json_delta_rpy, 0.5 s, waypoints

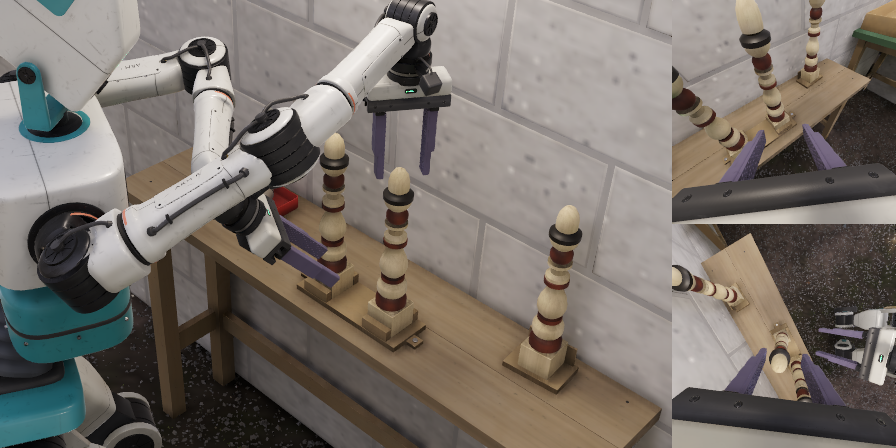R 580 -127 372, 1 0 -100, -98 22 -1, 64. L 457 -104 193, 72 -10 -69, -13 -99 0, 68. Base. Camera -67 -1340 1256, 33 74 -59, 92 -39 2

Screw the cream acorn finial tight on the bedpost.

{"right": {"position": {"x": -45.7, "y": -58.3, "z": -13.3}, "rotation": {"roll": 0.1, "pitch": 0.2, "yaw": 0.2}}, "left": {"position": {"x": 0.0, "y": -0.2, "z": -0.2}}}
